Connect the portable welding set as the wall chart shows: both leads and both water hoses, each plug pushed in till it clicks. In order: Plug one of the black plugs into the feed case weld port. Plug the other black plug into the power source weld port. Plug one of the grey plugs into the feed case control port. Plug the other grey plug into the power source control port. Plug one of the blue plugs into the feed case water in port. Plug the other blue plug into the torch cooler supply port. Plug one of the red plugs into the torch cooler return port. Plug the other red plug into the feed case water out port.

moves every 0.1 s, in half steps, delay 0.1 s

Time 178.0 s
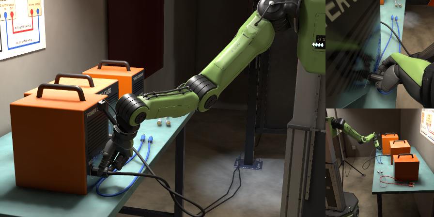C516 R458634559446581477528543586019t511530623i522565625m508565625r489543556e529585598

Rt509534485i498482493m498482491
Rt504518495i499491498m499491497
Rt500500499i500501500m500500501
Rt500499500i500502500m500502500
Rt500498500i500503500m500503500
Rt501497500i500504500m500504499
Rt502491500i500508500m500507499r500499503
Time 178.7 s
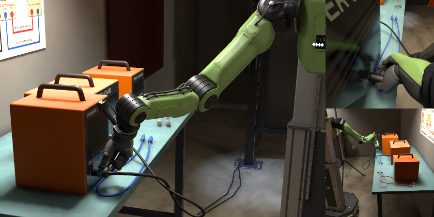C516 R458634559446581477528543586025t511527624i522567625m508567626r489543556e529585598

Rt503493500i501506500r500499505
Ri501502500m499503500r501499505
Rr501499505
Rt501500500r500499505
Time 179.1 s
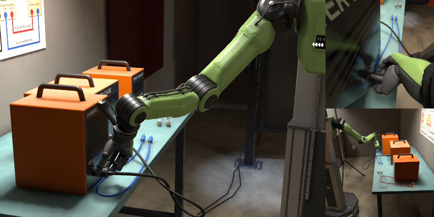C516 R458634559446581477528543586039t514520624i523574625m507574625r490542560e529585598

R506492500500500500500t501500501r500499504
R517478499501500502500
R529460501500498504500
R540446503499496509500
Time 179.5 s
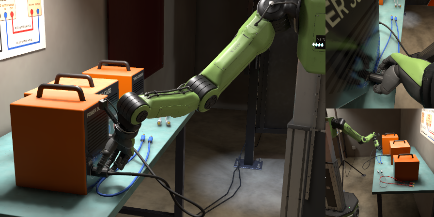C516 R459632559446581477528543586038t515520624i523573625m507574625r490540565e530586599

R540444503499496509500
R533456501499498507500i500501500
R520474500
R509490501
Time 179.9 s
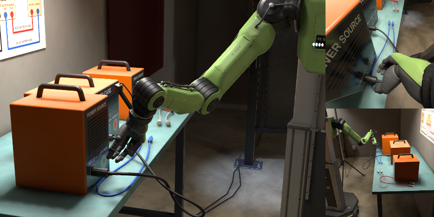C516 R467621559442577475523546586038t515520625i523573625m507574625r490540566e532589604

R502498499500500500500
hold
Rt500499500m500501500
R504490500497494508500t500491500i500508500m500509500
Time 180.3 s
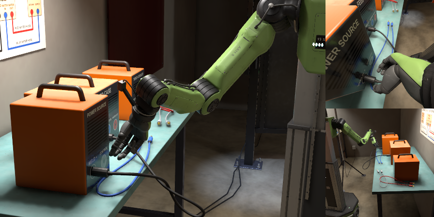C516 R468620559441577474523546586039t515520625i523574625m507574625r490540566e532590605

R511478500492484516500
R515476505491472525500
R515486511491460530500
R515502515493454531500
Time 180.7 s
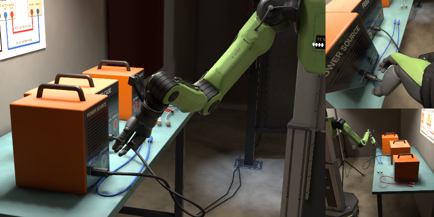C516 R470616559436567462504552585055t515511625i523582625m507582625r490540566e533592613

R515516515496450528500
R514524514499448524500
R515526511503448523500
R517522510504448520500
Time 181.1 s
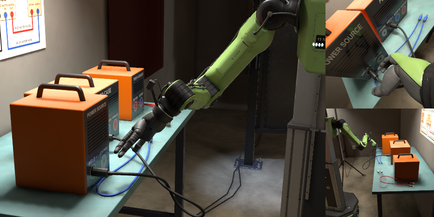C516 R473618562443554438463551578056t515511625i523582625m507583625r490540566e537593635

R517516510504446520500
R515512509504446520500
R511506506505446517500
R509502505506454515500
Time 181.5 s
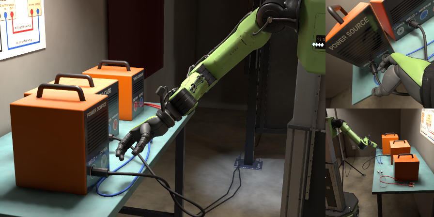C516 R476621563463550421429540558056t515511625i523582625m507583625r490540566e536584653

R506500504505464511500
R503500501503478507500
R501500502502490504500
hold
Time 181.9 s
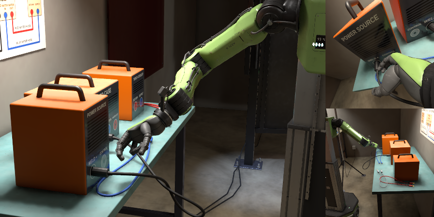C516 R478621564479550416415533541056t515511625i523582625m507583625r490540566e531573661

hold
R502500499
hold
Ri500501500
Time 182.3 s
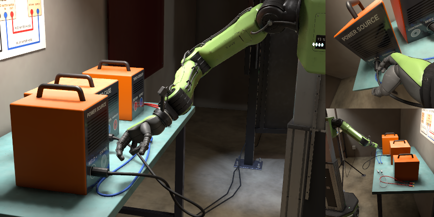C516 R478621564479550416415533541056t515511625i523582625m507583625r490540566e531573661

Rt500497500i499505501m499494498
Rt501490501i497512502m498478488
Rt500482500i494518500m499466470
Rt501481498i494517497m501471458
Rt500488497i495510497m501485468
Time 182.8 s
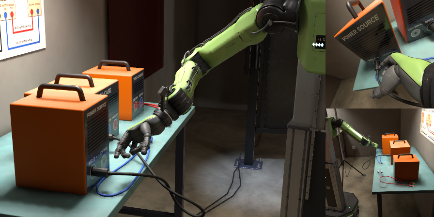C516 R478621564479550416415533541064t515496625i519599626m505552602r490540566e531573661

Rm501496485
Rm500499494
Rt500499500m500500495
B500500499
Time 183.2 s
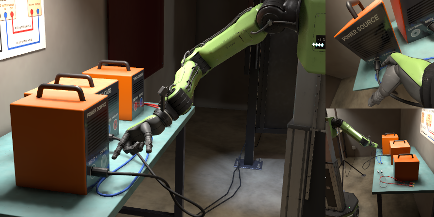C516 R478621564479550416415533541071t515488623i515606624m506543577r490540566e531573661

B498500491
B494500476
R500498504 B490500459
B487501445
